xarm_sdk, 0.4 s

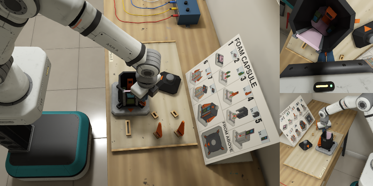R 592 -71 117, -1 0 -100, 69 72 0, 3. Base. Camera 531 -489 911, 5 48 -87, 100 -3 4
arm.set_servo_cartesian([592.5, -70.6, 116.7, -179.8, -0.2, 136.4])
arm.set_gripper_position(23)
base.move(0.0, 0.0, 0.0)

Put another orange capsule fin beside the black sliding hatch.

arm.set_servo_cartesian([592.7, -70.6, 109.6, -179.8, -0.2, 136.4])
arm.set_gripper_position(139)
